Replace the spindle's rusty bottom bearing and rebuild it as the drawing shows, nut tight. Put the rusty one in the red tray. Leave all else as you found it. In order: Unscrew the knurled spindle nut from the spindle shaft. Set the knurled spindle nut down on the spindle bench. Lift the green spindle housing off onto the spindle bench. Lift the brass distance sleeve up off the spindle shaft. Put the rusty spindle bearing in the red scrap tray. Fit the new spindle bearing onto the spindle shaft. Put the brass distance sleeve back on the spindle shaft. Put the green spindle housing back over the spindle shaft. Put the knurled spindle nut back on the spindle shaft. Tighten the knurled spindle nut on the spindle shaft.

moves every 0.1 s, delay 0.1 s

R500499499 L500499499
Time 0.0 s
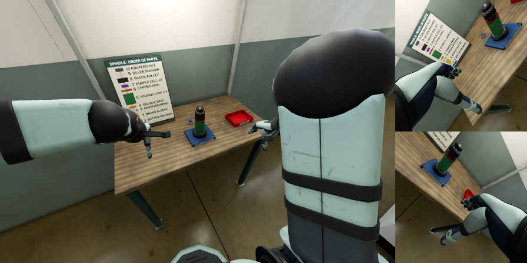C543 R564598347501600500475500597081t513490603i518589604m503590605r489590602e534512286 L459587330499600500524500403080t513510603i518411604m503411605r489410602e427512255

L500497499
L500493498
L500486498
L499479498
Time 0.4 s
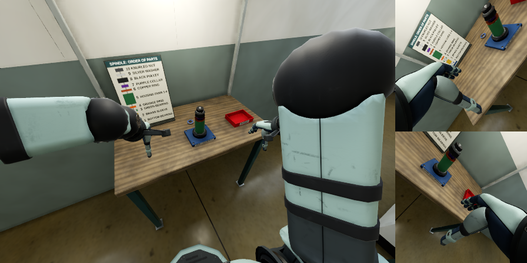C543 R564597347501600500475500597081t513490603i518589604m503590605r489590602e534512286 L459585330499600500524500403080t513510603i518411604m503411605r489410602e427511255

L499479499
L500484499
L500491499
hold
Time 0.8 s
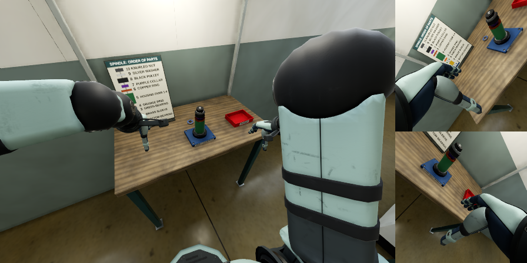C543 R564597347501600500475500597081t513490603i518589604m503590605r489590602e534512286 L459577330499600500525500403080t513510603i518411604m503411605r489410602e428509251

L500499499
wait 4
L499499498
hold
hold
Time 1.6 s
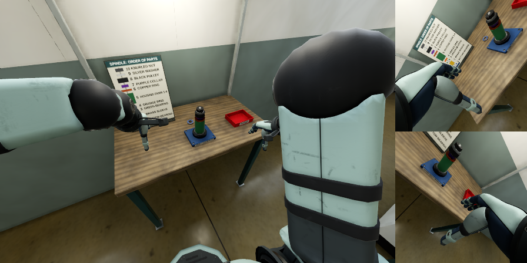C543 R564597347501600500475500597081t513490603i518589604m503590605r489590602e534512286 L459577330499600500524500403080t513510603i518411604m503411605r489410602e428509251

hold
B501499500
B505495500
B511487500
R501501501 L502500501 B519477500
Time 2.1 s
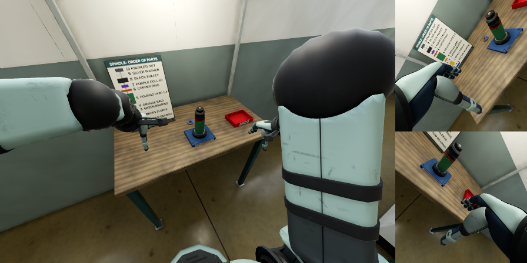C543 R564597347501600500475500597081t513490603i518589604m503590605r489590602e535512287 L459577330499600500524500403080t513510603i518411604m503411605r489410602e428509252

B526469500
B532462500
B537457500
B540454500
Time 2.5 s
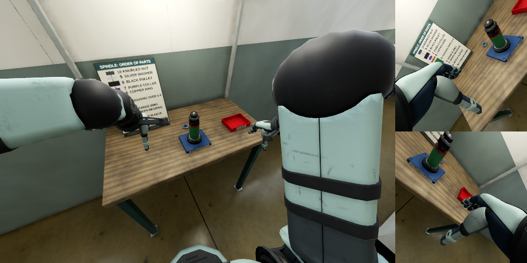C543 R564597347501600500475500597081t513490603i518589604m503590605r489590602e535512287 L459577330499600500524500403080t513510603i518411604m503411605r489410602e429509252

B541452500
B540452501
B540453501
B537457500
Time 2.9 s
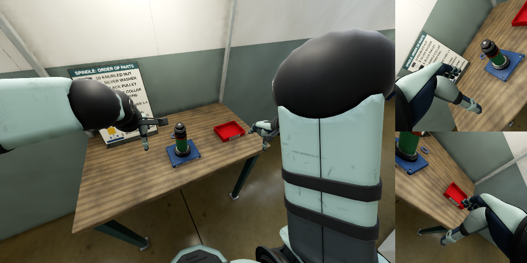C543 R564598347501600500475500597081t513490603i518589604m503590605r489590602e534512286 L459577330499600500525500403080t513510603i518411604m503411605r489410602e428509251

B532462500
B527469500
B521476500
B512485500
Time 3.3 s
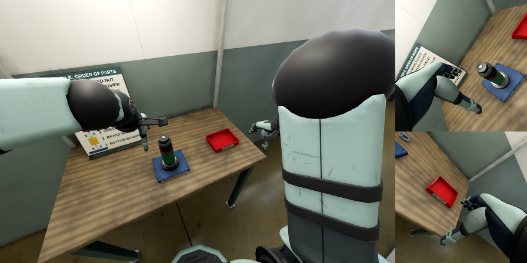C544 R564598346501600500475500597081t513490603i518589604m503590605r489590602e533512284 L459577329499600500525500403080t513510603i518411604m503411605r489410602e427509249

B505493500
hold
hold
hold
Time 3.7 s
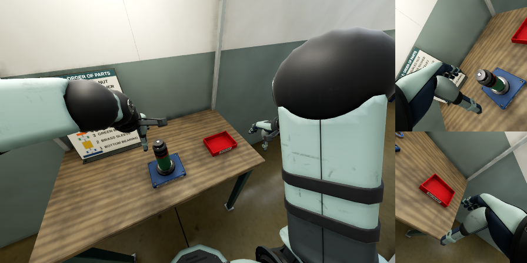C544 R564597346501600500475500597081t513490603i518589604m503590605r489590602e533512285 L459577329499600500525500403080t513510603i518411604m503411605r489410602e427509250

hold
hold
hold
hold
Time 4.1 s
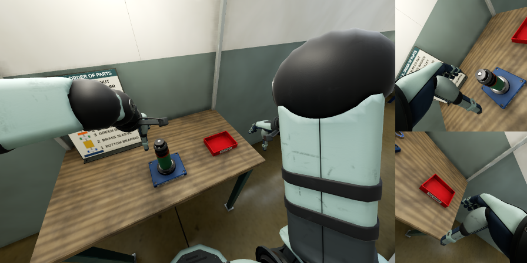C543 R564598347501600500475500597081t513490603i518589604m503590605r489590602e534512286 L459577330499600500524500403080t513510603i518411604m503411605r489410602e428509251

L499499497
hold
hold
Lr500501500
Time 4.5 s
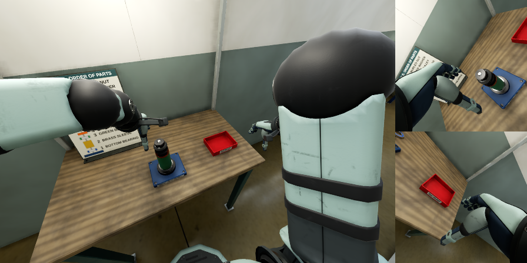C543 R564597347501600500475500597081t513490603i518589604m503590605r489590602e534512286 L459577330499600500524500403080t513510603i518411604m503411605r489410602e428509251

Li501500500r500515501
Li502500500m501500500r500540492
Lm502500500r502553468
Lr502539454
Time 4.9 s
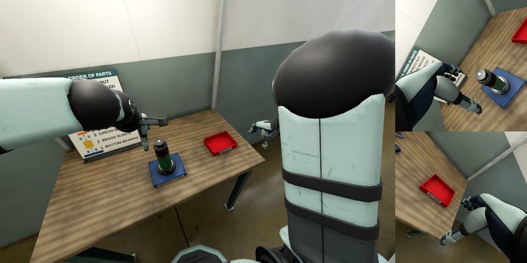C543 R564598347501600500475500597081t513490603i518589604m503590605r489590602e534512286 L459577330499600500525500403080t513510603i519411604m504411605r489427603e428509251

Lr502517463
hold
Lr500500494
Lr500500498
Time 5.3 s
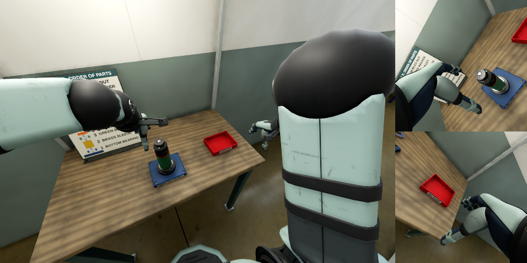C543 R564598347501600500475500597081t513490603i518589604m503590605r489590602e534512286 L459577330499600500524500403080t513510603i520411604m505411605r491466558e428509251

Rr500499500
Ri501500500r500485501
Ri502500500m501500500r501459492
Rm502500500r502447467
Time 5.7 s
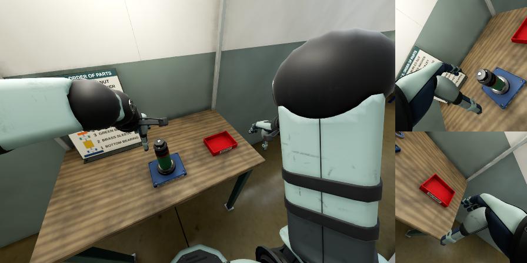C543 R564598347501600500475500597081t513490603i518589604m503590605r490581603e534512286 L459577330499600500524500403080t513511603i520411604m505411605r491466556e428509251

Rr502462457
Rr502483465
hold
Rr500499494
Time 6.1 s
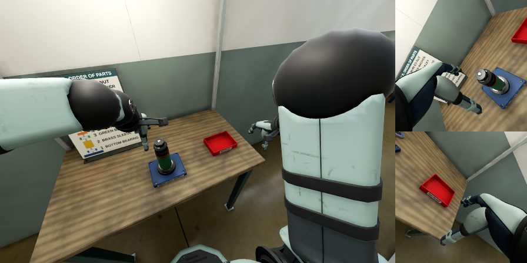C543 R564598347501600500475500597081t513490603i520589604m505590605r492534561e534512286 L459577330499600500524500403080t513511603i520411604m505411605r491466556e428509251

R499499499t500501500i500497501m500499500r500501496 Lt500499500i500504501m500501500
R494500498500501504500 L500500500500505500500t500495501i500508501m500505500
R486501498499501509500t500509503i500493502m500495501r500500498 L501500501500511500500t500492501i500510501m500508500
R474503497498503515500t500503501i500499500m500497500r500500499 L501502503500519500500t500492501i500505500m500510500
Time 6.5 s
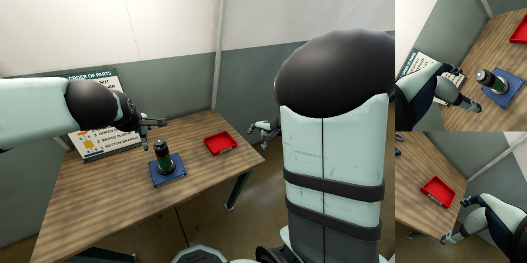C543 R562598346497600500475499597081t513491603i520586605m505589605r492534556e535512286 L459577330499600500519500402080t513508604i520417605m505413605r491466556e427509251

R462505497497504522500 L501503505500528500500t500494500i500504500m500505500
R456505496497504526500 L501503506500532500500t500495500i500504500m500505500
R455506496497505527500t500499500 L501503507500533499500t500498500i500501500m500501500
R455507496497505528500 L502503507500534499500t500486501i500507501m500508500r500500498
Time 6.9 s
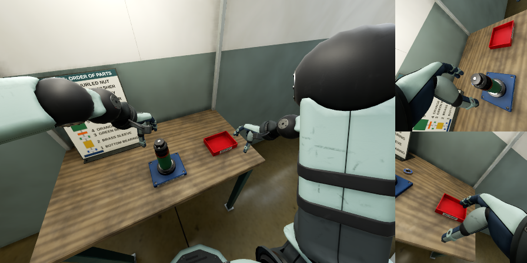C543 R544600345463593497482496598080t513494604i520586605m505586605r492534555e541511287 L460578333499600500477499403064t513500604i520423605m505421605r491466556e418513251

R454508495497505528500e518512521 L502503506501534500500t500498500i500501500m500502500r501500500
R454508495497505528500e517517525 L503503506501534500500t500490500i500504500m500504500r500500499
R455508495496505528500e524521527 L502503507500534500500t500504499i500498499m500499500r500500501
R454508496496504528500e532526528 L502503507500534500500
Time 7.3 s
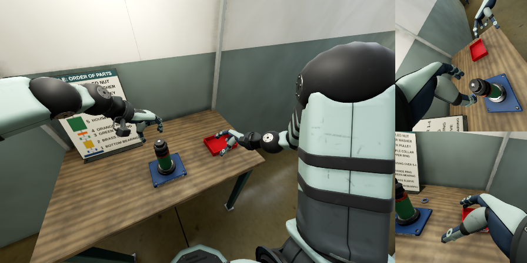C543 R522603344428569497491495599080t513493604i520586605m505586605r492534555e548516295 L461580336499600500431500427053t513492605i520427606m505426605r492466555e411519255

R454509496497504526500e536534530 L503503507500534499500
R454510496498505524500e526543533 L503504506500534500500
R454511496498504521500e517550533 L503504506500534500500
R455512497498503516500e504549529 L502503506500533500500
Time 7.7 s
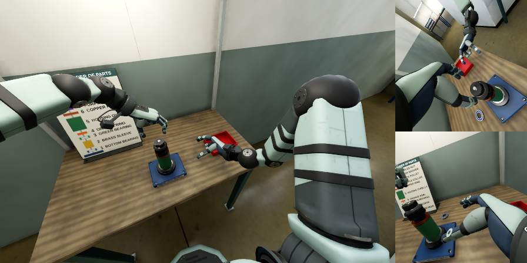C543 R500607343407536500499498600080t513493604i520586605m505586605r492534555e561530308 L462581340500600500404500472059t513496604i520425605m505425605r492466556e413524265

R458513497499502512500e497546524 L502503506500531500500
R467511497500501507500e493534516 L501502504500524500500
R479507498500500503500e490517508 L501501501500515500500
R489502497500500501500 L501499498500508500500
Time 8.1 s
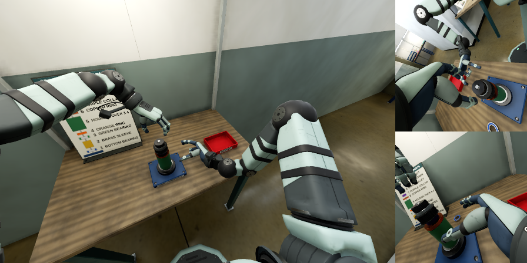C544 R484611342402521502502500600080t513493604i520586605m505586605r492534555e562549317 L463583342500600500401500513059t513496604i520425605m505425605r492466556e422530275

R497500497
hold
L500500499
hold
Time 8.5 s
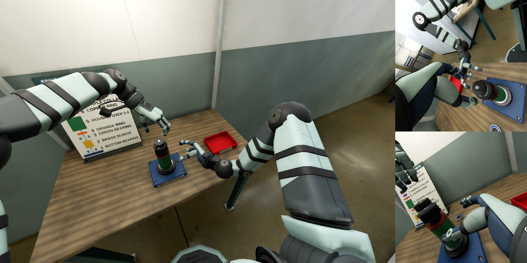C543 R482612342402521502502500600080t513493604i520586605m505586605r492534555e560551319 L464583342500600500402500518059t513496604i520425605m505425605r492466556e423531277

hold
hold
R500499497
hold
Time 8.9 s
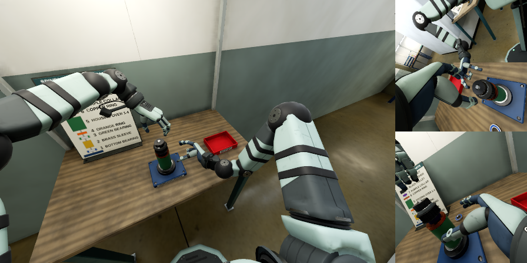C543 R482612342402521502502500600080t513493604i520586605m505586605r492534555e560551319 L464583342500600500402500517059t513496604i520425605m505425605r492466556e424531277

hold
hold
L501508498t500496500i500504500m500503500
L502517496t500495500i500502500m500502500
L501522496t500485499i500507500m500506499r500500498
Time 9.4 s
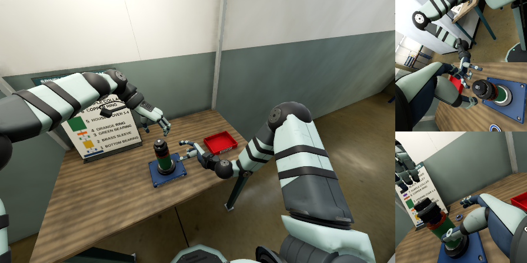C543 R482612342402521502502500600080t513493604i520586605m505586605r492534555e560551319 L464584342500600500402500517058t513496604i520425605m505425605r492466556e423531277

L501523497t500498500i500502500m500502500r500499500
L501520497m500502500r500500501
L501515498r500500501
L500508498
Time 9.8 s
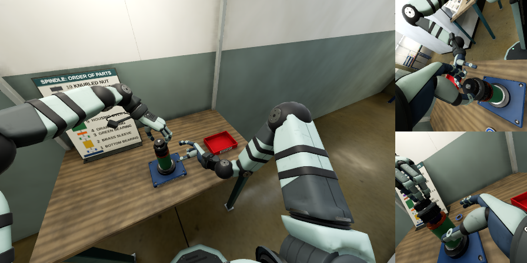C543 R482612342402521502502500600080t513493604i520586605m505586605r492534555e560551319 L464594341500600500402500517047t513489604i520430605m505429605r492466555e422533278

hold
hold
Lt500498500i500502500m500502500
Lt500494500i500505500m500505500
Li500505500
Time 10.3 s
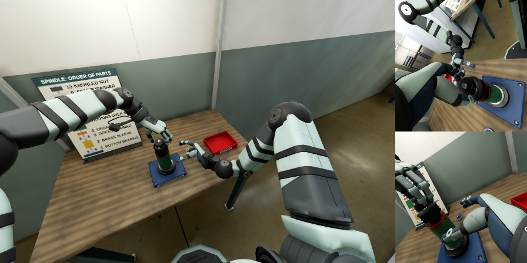C543 R482612342402521502502500600080t513493604i520586605m505586605r492534555e560551319 L464596341500600500402500517048t513491604i520430605m505430605r492466556e422534278

Lt500495500i500505500m500505500
Lt500501500i500505500m500505500
Li500505500m500505500
Li500504500m500505500
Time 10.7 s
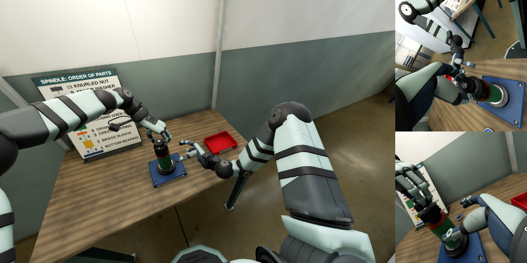C543 R482612342402521502502500600080t513493604i520586605m505586605r492534555e560551319 L464596341500600500402500517038t513488604i520437605m505437605r492466556e422534278

Li500504500m500505500
L500500499i500499500m500505500
Lt500494500i500502500m500502499
Lt501482497i499507498m500506497r500500498
Lt502473494i499513497m500511495
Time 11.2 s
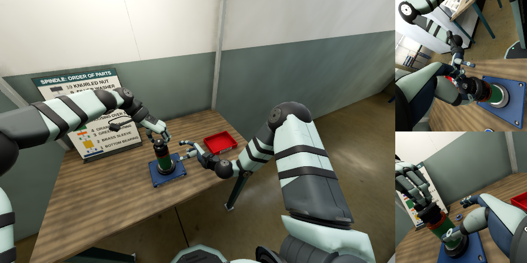C543 R482612342402521502502500600080t513493604i520586605m505586605r492534555e560551319 L464596341500600500402500517036t513489604i520438605m505441605r492466556e422534278

Lr500500497
Lt502475494i499513497m500513496
Lr500500498
Lm499513496r500500498
Lr500500498
L500499498500497500500t502474493r500500498
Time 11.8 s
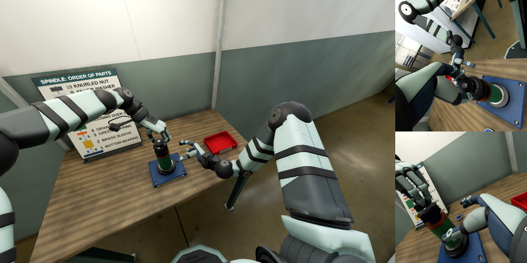C543 R482612342402521502502500600080t513493604i520586605m505586605r492534555e560551319 L464596341500600500401500517032t513486604i520440605m506442605r492466552e422534278

L500500499500479500500
L500500499500460500500r500500498
L500499499500451500500t505471492i498514497m500514495r500499498
L500499499500449500500t509471491i497514496e481491479
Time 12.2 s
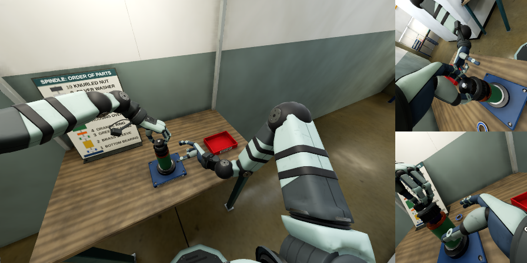C543 R482612342402521502502500600080t513493604i520586605m505586605r492534555e560551318 L464596342500600500401500486031t508485604i521441605m505442605r492466550e417531273

L500499499500449500500t514471492r500499499
L502499496500454500500t517473492i497515496r500499499
L504498494501471500500
Lt512475492m499510496r500499499
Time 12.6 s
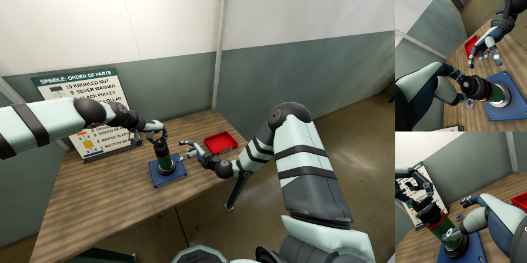C544 R483612341402521502502500600080t513493604i520586605m505586605r492534555e561551318 L463596342500600500437500422021t502478602i520442605m505447604r492465548e413526264

L508498493500499500500t512475492i498518495m499512496
hold
L502498497500500500500
hold
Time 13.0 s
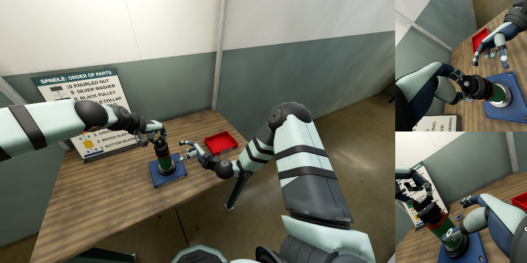C544 R483612341402521502502500600080t513493604i520586605m505586605r492534555e561551318 L463596342500600501445501417017t501475602i521442606m504449604r492464547e413525264

L504499496
hold
Li496518494m500509495
Lt512486496i497512497m500504498r500501501
Lt510504502i499498500m501489502r500501504
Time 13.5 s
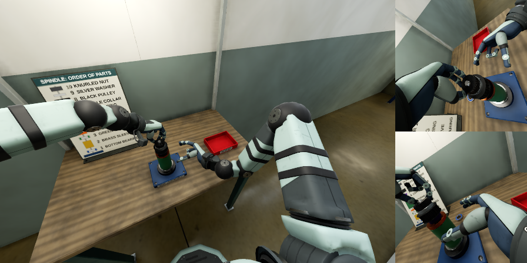C544 R483612341402521502502500600080t513493604i520586605m505586605r492534555e561551318 L462596343500600502445502416013t502473602i521442606m504451604r492464547e412526264

Lt510520503i500486500m501477502r500503506
Lt511523502i500483499r500502506
Lt511523501i499485499m501483500r500500505
Lt506513499i499493499r500500503
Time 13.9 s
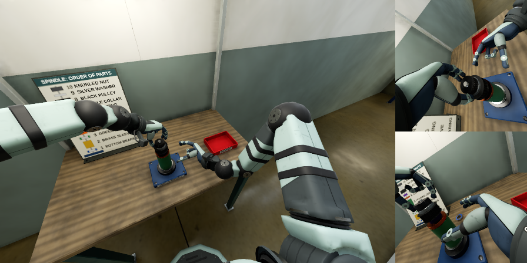C543 R483612342402521502502500600080t513493604i520586605m505586605r492534555e560551319 L463596343500600501445501417049t511491605i521429606m505431606r492467553e412526265

R500500500 Lt501503500i499499500
L499500500500501500500t499498500m500499500
L502499497499506500500
L505499494499512500500
